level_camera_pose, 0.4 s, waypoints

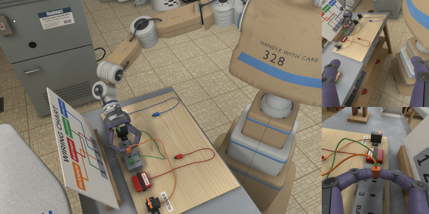R -122 717 482, 39 44 -81, -88 -7 -47, 8, tips 0 -12 129, 0 13 130. L 472 488 430, -71 58 39, 62 26 74, 126, tips 0 75 146, 0 -74 147. Base. Camera 779, -2 72 69, 100 2 0
R469679370539544419412493453008t500500500i500500500 L618622358429558539562526574126t500500500i500500500 B500500500

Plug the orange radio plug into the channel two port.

R469681370537536415408500460000t500515490i500476483
